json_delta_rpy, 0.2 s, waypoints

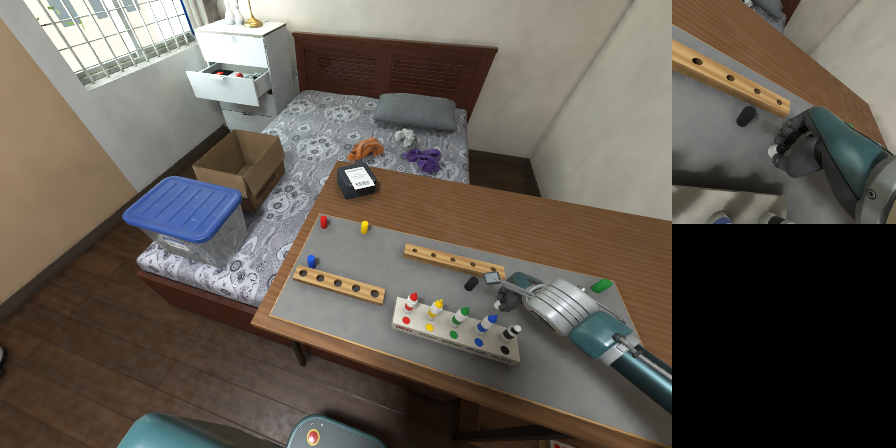R 516 -297 837, 0 0 -100, 97 -25 0, 12, tips 15 31 125, 24 59 126, 6 58 126, -10 40 66, -21 39 60. Base. Camera 127 19 1446, 63 20 -75, 31 -95 0

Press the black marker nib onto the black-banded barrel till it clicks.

{"arm": {"position": {"x": -5.7, "y": 0.1, "z": 43.3}, "rotation": {"roll": 0.1, "pitch": 0.1, "yaw": -0.5}, "grip": 0.00, "thumb": {"thumb_x": 1.0, "thumb_y": 8.0, "thumb_z": -2.0}, "index": {"index_x": -1.0, "index_y": -2.0, "index_z": -1.0}, "middle": {"middle_x": 0.0, "middle_y": -3.0, "middle_z": -2.0}, "ring": {"ring_x": 0.0, "ring_y": -0.1, "ring_z": -0.7}, "little": {"little_x": 0.0, "little_y": 0.0, "little_z": -1.0}}, "base": {"forward": 0.0, "left": 0.1, "turn_left": 0.0}}
